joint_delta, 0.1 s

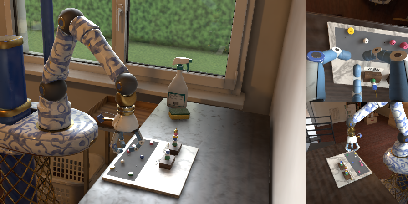R joints 26 21 4 105 -2 53 -91, 468 -164 83, 1 0 -100, 33 94 0, 27, tips 0 -22 133, 19 10 132, -19 11 132. Torso joints 535. Base. Camera 912 -1183 731, -30 88 -38, 94 35 6

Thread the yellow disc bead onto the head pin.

R524504480557506445512500t500500500i500500500m500500500 B500500500
